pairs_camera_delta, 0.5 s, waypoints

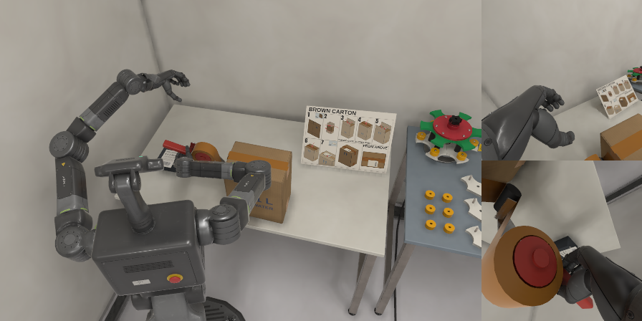R -238 -43 1748, -5 -73 68, -20 67 71, 16, tips 9 29 124, 23 61 125, 4 61 125, -13 62 122, -28 62 109. L -224 -266 1492, 58 49 65, -33 87 -36, 58, tips 15 -11 125, 21 -83 125, 4 -83 125, -12 -84 121, -26 -82 111. Base. Camera 2228, -7 -68 -73

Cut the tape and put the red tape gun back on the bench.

R: position x=+20 y=-2 z=-20 rotation rx=+7.0 ry=-14.2 rz=+12.9 grip=-15 thumb thumb_x=-4 thumb_y=+28 thumb_z=-11 index index_x=-3 index_y=-18 index_z=-7 middle middle_x=+0 middle_y=-11 middle_z=-6 ring ring_x=+0 ring_y=-2 ring_z=-1 little little_x=+1 little_y=-2 little_z=-1 | L: position x=+0 y=+0 z=+0 grip=-1 thumb thumb_x=+1 thumb_y=+0 thumb_z=-1 index index_x=+0 index_y=+1 index_z=+0 middle middle_x=+0 middle_y=+0 middle_z=+0 ring ring_x=+0 ring_y=+0 ring_z=+0 little little_x=-1 little_y=-4 little_z=-2 | base forward=+0 left=+0 turn_left=+0.0
